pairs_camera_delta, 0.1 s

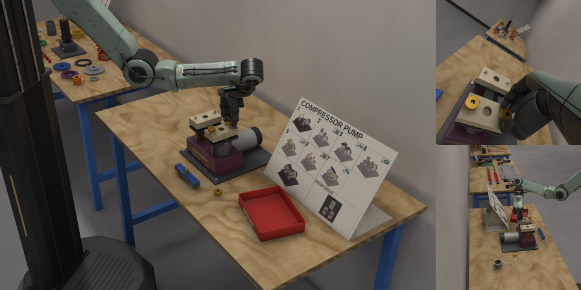R 45 -88 1833, 0 84 54, -33 -51 80, 22, tips 17 34 149, 31 75 150, 8 76 150, -13 52 67. Base. Camera 1103, -1 -84 -54

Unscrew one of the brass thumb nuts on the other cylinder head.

position x=+0 y=+0 z=+0 rotation rx=-0.2 ry=+0.4 rz=+0.2 grip=+7 thumb thumb_x=+2 thumb_y=-5 thumb_z=+0 index index_x=+0 index_y=+6 index_z=+0 middle middle_x=+0 middle_y=+6 middle_z=+0 ring ring_x=+0 ring_y=-1 ring_z=+2 | base forward=+0 left=+0 turn_left=+0.0
